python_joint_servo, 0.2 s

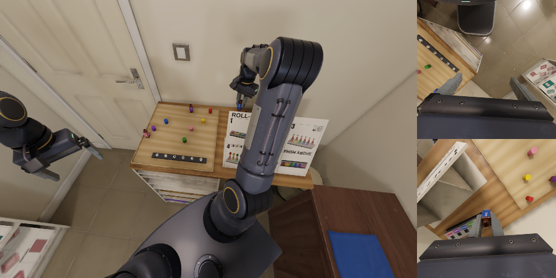R joints 14 20 -27 83 -7 66 40, 408 -506 225, 0 1 -100, 97 23 1, 20. L joints -16 13 4 95 -20 80 25, 413 166 324, 0 0 -100, 0 100 0, 110. Torso joints 586. Base. Head -35 55. Camera 31 -43 739, 47 -33 -82, -58 -82 0
right.servo_j([0.250, 0.357, -0.465, 1.445, -0.115, 1.156, 0.702])
right.gripper.move(0.020)
left.servo_j([-0.275, 0.224, 0.070, 1.661, -0.349, 1.391, 0.430])
left.gripper.move(0.110)
torso.move(0.586)
base.move(0.000, 0.000, 0.000)
head.move(-0.615, 0.961)

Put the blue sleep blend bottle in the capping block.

right.servo_j([0.368, 0.335, -0.473, 1.428, -0.100, 1.161, 0.494])
right.gripper.move(0.000)
left.servo_j([-0.275, 0.225, 0.070, 1.661, -0.350, 1.391, 0.430])
